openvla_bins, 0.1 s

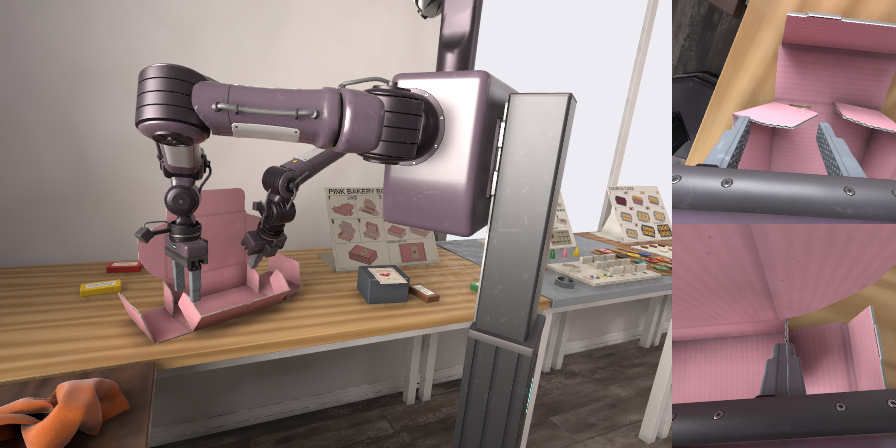R -235 112 1099, -44 70 57, 71 -12 70, 0. L -331 148 861, -5 97 24, -71 -20 68, 66. Base. Camera 1261, 6 -97 -23

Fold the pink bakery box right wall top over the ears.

128 128 128 128 128 128 0 128 128 128 128 128 128 152 128 128 128
